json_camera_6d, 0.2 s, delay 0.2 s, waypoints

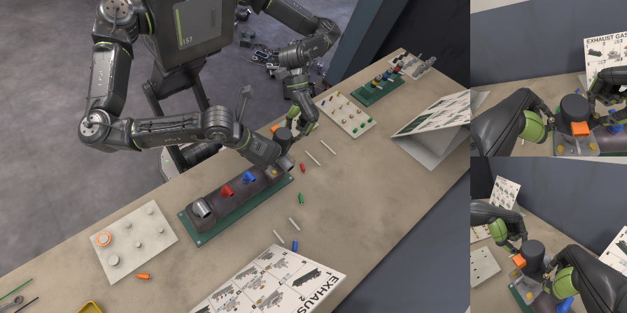R 92 -13 732, 15 14 98, 88 42 -20, 1, tips 15 35 124, 16 59 125, 6 44 71, -9 40 63, -21 39 57. L 173 -62 769, -32 76 56, -79 -54 29, 2, tips 15 -34 124, 16 -59 126, 6 -44 73, -10 -40 64, -21 -39 58. Base. Camera 821, 6 -53 -85
{"right": {"position": [0.092, -0.013, 0.732], "rotation": [0.443, -0.894, 0.062, 0.884, 0.425, -0.196], "gripper": 0.001, "thumb": [0.015, 0.035, 0.124], "index": [0.016, 0.059, 0.125], "middle": [0.006, 0.044, 0.071], "ring": [-0.009, 0.040, 0.063], "little": [-0.021, 0.039, 0.057]}, "left": {"position": [0.173, -0.062, 0.769], "rotation": [-0.522, 0.356, -0.776, -0.792, -0.540, 0.285], "gripper": 0.002, "thumb": [0.015, -0.034, 0.124], "index": [0.016, -0.059, 0.126], "middle": [0.006, -0.044, 0.073], "ring": [-0.010, -0.040, 0.064], "little": [-0.021, -0.039, 0.058]}, "base": [0.000, 0.000, 0.000]}

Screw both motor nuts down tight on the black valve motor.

{"right": {"position": [0.090, -0.012, 0.734], "rotation": [0.673, -0.740, -0.012, 0.696, 0.638, -0.329], "gripper": 0.000, "thumb": [0.016, 0.041, 0.122], "index": [0.017, 0.054, 0.123], "middle": [0.006, 0.044, 0.066], "ring": [-0.010, 0.040, 0.059], "little": [-0.021, 0.040, 0.053]}, "left": {"position": [0.172, -0.061, 0.769], "rotation": [-0.715, 0.183, -0.674, -0.564, -0.721, 0.402], "gripper": 0.000, "thumb": [0.016, -0.036, 0.124], "index": [0.017, -0.054, 0.124], "middle": [0.006, -0.044, 0.072], "ring": [-0.010, -0.040, 0.063], "little": [-0.020, -0.039, 0.057]}, "base": [0.001, 0.000, 0.000]}
